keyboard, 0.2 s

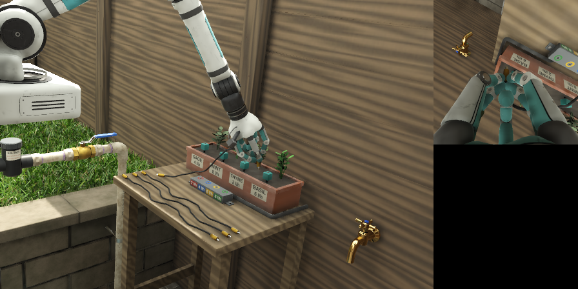R 170 430 1266, 49 86 17, -19 -9 98, 12, tips 0 -16 148, 15 -4 147, 5 2 140, 13 -17 93, -4 -5 140. Camera 1432, 3 31 95, 100 -10 0

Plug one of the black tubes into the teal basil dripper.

> d7 r3 w11 i6 e4 j1 z5
